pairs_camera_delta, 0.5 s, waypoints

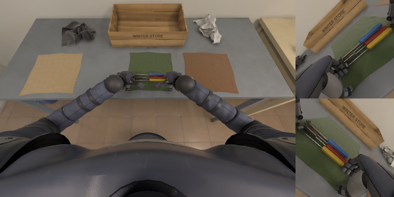R 120 -77 671, 0 38 93, -9 -92 37, 36, tips 15 21 125, 21 72 126, 4 72 126, -12 72 122, -28 74 109. L -104 -79 673, 0 37 93, -11 92 -37, 35, tips 15 -21 124, 21 -72 125, 4 -72 125, -13 -72 122, -27 -74 109. Base. Head 0 66. Camera 597, 0 -41 -91

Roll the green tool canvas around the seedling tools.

R: position x=+1 y=+3 z=+4 rotation rx=-0.1 ry=+0.1 rz=-0.1 grip=-5 thumb thumb_x=+0 thumb_y=+1 thumb_z=+0 index index_x=+0 index_y=-2 index_z=+0 middle middle_x=+0 middle_y=-1 middle_z=+0 ring ring_x=+0 ring_y=-1 ring_z=+0 little little_x=+0 little_y=-2 little_z=+0 | L: position x=+0 y=+1 z=+3 rotation rx=-0.1 ry=-0.1 rz=+0.1 grip=-6 thumb thumb_x=+0 thumb_y=-1 thumb_z=+1 index index_x=+0 index_y=+1 index_z=+0 middle middle_x=+0 middle_y=+1 middle_z=+0 ring ring_x=+0 ring_y=+1 ring_z=+0 little little_x=+0 little_y=+1 little_z=+0 | base forward=+0 left=+0 turn_left=+0.0
